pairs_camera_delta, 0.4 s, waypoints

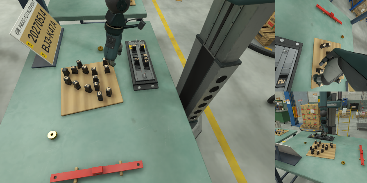R -90 -142 656, 3 13 99, -43 89 -11, 22, tips 15 21 124, 15 73 125, 6 44 74. Base. Camera 555, 4 -60 -80

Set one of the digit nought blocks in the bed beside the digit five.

position x=-40 y=+79 z=-61 rotation rx=+5.5 ry=-15.4 rz=-22.3 grip=+1 thumb thumb_x=+0 thumb_y=+0 thumb_z=+0 index index_x=+0 index_y=+0 index_z=+0 middle middle_x=+0 middle_y=+0 middle_z=+0 | base forward=+0 left=+0 turn_left=+0.0
